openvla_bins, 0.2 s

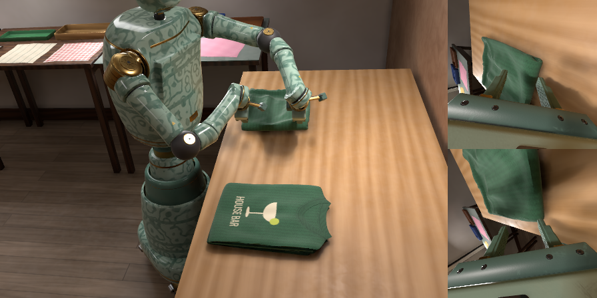R 84 -144 1806, 18 20 96, -5 98 -20, 59. L 290 -138 1767, 19 21 96, -5 98 -20, 59. Base. Camera 993, -10 -82 -56

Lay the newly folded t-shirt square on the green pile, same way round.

130 138 134 132 128 128 137 130 138 135 132 128 127 137 128 128 128
